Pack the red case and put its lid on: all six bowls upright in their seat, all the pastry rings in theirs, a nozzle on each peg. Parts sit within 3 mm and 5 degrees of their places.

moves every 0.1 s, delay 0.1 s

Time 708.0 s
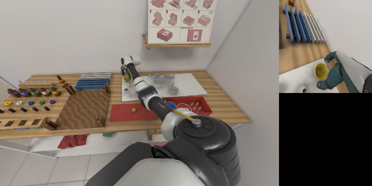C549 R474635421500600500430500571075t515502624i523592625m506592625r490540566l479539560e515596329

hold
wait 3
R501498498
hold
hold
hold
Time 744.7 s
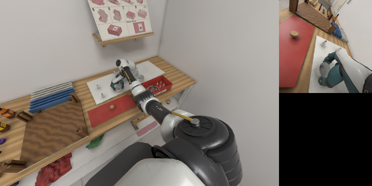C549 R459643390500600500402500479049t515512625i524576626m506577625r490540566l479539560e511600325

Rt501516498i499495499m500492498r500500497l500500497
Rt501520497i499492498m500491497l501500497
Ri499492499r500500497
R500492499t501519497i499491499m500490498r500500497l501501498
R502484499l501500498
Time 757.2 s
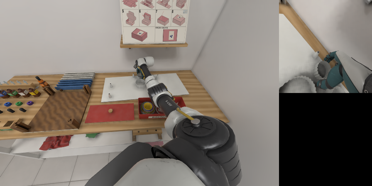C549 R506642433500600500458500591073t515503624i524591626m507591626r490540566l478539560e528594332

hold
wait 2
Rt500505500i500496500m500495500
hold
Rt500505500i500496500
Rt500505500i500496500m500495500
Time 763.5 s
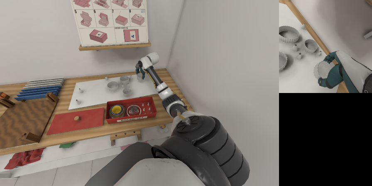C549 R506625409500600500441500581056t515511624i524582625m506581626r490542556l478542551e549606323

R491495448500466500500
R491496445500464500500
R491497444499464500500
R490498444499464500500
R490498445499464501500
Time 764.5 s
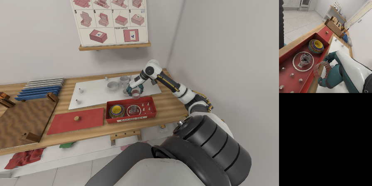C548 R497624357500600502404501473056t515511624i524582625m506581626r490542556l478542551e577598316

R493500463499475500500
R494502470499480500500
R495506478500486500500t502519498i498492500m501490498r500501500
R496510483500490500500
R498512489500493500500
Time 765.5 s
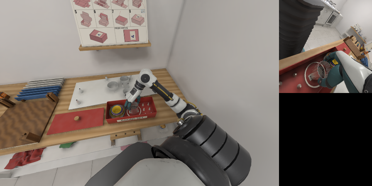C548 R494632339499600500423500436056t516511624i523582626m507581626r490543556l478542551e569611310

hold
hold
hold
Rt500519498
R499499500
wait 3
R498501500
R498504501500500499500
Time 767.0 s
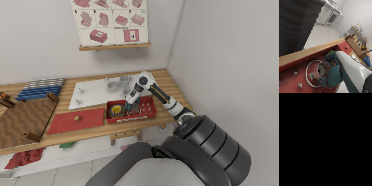C548 R494638340500600500423500437056t515511624i523582626m507581626r490543556l478542551e565615307

R499509499
hold
R500500499
hold
hold
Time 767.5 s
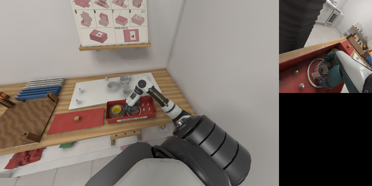C548 R494643340500600500423500437056t515511624i523582626m507581626r490543556l478542551e564618305

hold
R499499499t500510499i500496499m500495499
Rt501500500i500499500m500499500
Rt500498500i500502500m500502500
Rt500496500i500504500m500504500
R499497499t500491500i500511500m500512500r500499502l500499501
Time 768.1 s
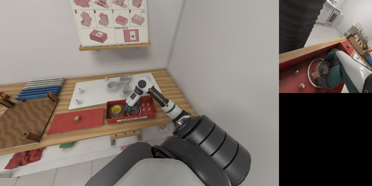C548 R494643340500600500423500437059t516509624i524583626m507582626r490543556l478542551e564618304

R499494499t500487500i500513500m500514500r500498504l501498505
R500489500t500491500i500509500r500499503l500499504
R500484500m500504500r500499506l501498504
R498477503l500499504
R496471508500502500500t500501500r500499505l501499504
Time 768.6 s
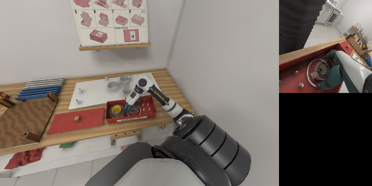C548 R494640340500600500423500437085t515496624i524596626m507597626r490541560l478540555e565616306

R491470521500505500500r500500502
R486473533500508500500r500500502
R482481543500510500500l500500501
R481489548500510500500
R481496550500511500500
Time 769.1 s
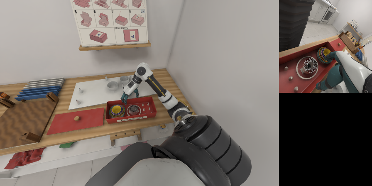C548 R489628352500600500417500444084t515497624i524596626m507597626r490540566l479539559e555612316

R481500549500511500500
R484504542501510500500
R487506533501507500500
R491508523501505500500
R493510516501504500500
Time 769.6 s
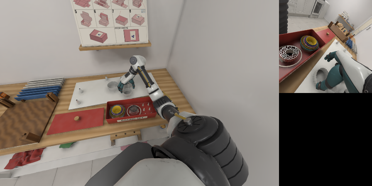C549 R481628375500600499409500459084t515497624i524596626m507597626r490541566l478539559e535608323

R496511510
R498511505501502500500
R499507501
hold
hold
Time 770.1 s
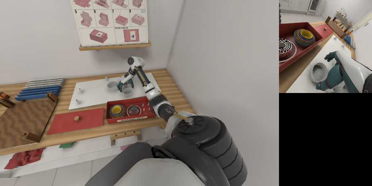C549 R478634380500600499407500463084t515497624i524596626m507597626r490541566l478539559e531608323

R500498499
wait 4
R500497498
hold
hold
hold
R501503498
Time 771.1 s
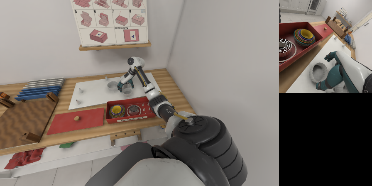C549 R478634380500600500407500463084t515497624i524596626m507597626r490541566l478539559e531608323

R502508498
R502514498
R500516499
R499513499
R499507499
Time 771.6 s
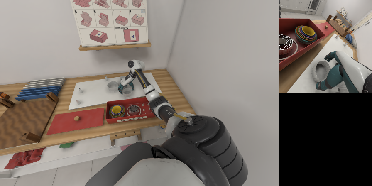C549 R479640380500600500407500463084t515497624i524596626m507597626r490541566l478539559e531609322

hold
R500499498
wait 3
Rt500505500i500496500m500496500
hold
Rt499505500
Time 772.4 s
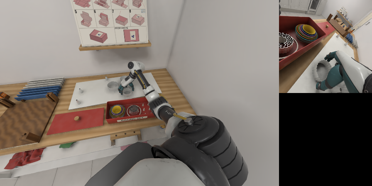C549 R479642380500600500407500463082t516498624i524595626m507596626r490541566l478539559e531610322

Rt499504500i500496500m500496500
Rt500504500m500496500
Rt500504500i500496500m500496500
Rt500504500i500496500m500495500
Rt500499500m500500499
Rt500504500i500499500m500499499
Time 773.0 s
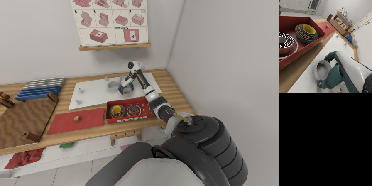C549 R479642380500600500407500463069t515505624i524589626m507589626r490541566l478539559e531610321

Rt500512500i500498500m500496499r500500498l500501498
Rt501519499i499494500m500492499r500500497l501500497
Rt501518499i499493500m499491499l501501497
R500495499t501518499i499490500m499489499r500500497l501501497
R500489498m500489499r500500497
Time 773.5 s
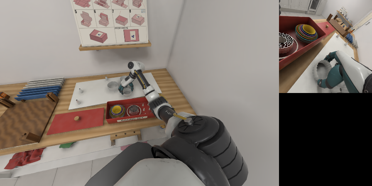C549 R479642380500600500407500463066t515507624i523588625m506589625r490540563l479540556e531610321

R501479497l500500498
R502470494501499500500r500500497l500500498
R505464486500497500500
R509461475500494500500r500501497l500501498
R513466462500492500500
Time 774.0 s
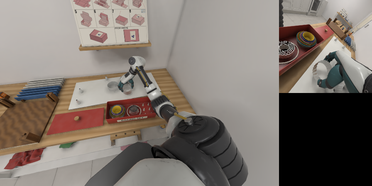C549 R480630377500600500408500461066t515507624i524588626m506589625r490541559l479540553e534608323

R517476452500490500500
R519487448499489499500r500501498l500501499
R519495447499489499500
R517501452499490500500
R515506458499491500500
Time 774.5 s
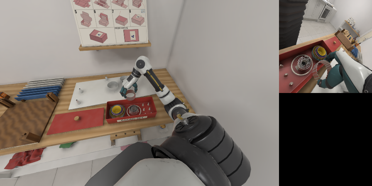C548 R489621354500600501416501446066t515507624i524588626m506589625r490542556l478542551e552610319

R512509467499493500500
R508511474499495500500
R505513482499496500500
R503514488
R502513493
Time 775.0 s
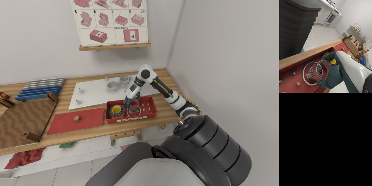C548 R494627341500600500422501437066t515507624i524588626m506589625r490542556l478542551e567608314

R501511496500499500500
R500507498
R499503499
hold
hold
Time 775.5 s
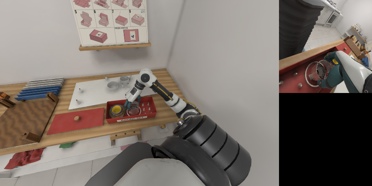C548 R494632339500600500423500436066t515507624i524588626m506589625r490542556l478542551e568610311

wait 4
R499499499
hold
hold
hold
R499501499t500518499r499501500
R499504499
R499509499
R499514499
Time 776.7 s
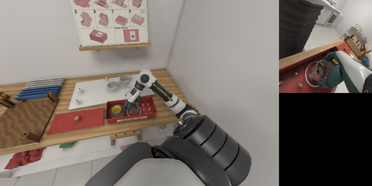C548 R494633339500600500423500436066t515507625i524588626m506589625r490543556l478542551e568611310

R499518499
R500519499
R500515499
R499509499
R499503499
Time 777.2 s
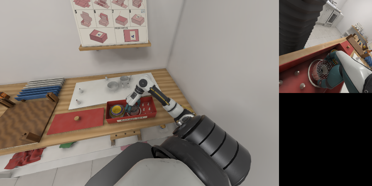C548 R494642339500600500423500436066t515507625i524588626m506589625r489543556l478542551e566616306

hold
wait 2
R499499500t500509500i500496500m500495500
Rt500499500i500499500m500499500
R499499499t500498500i500502500m500502500
Rt500496500i500504500m500504500
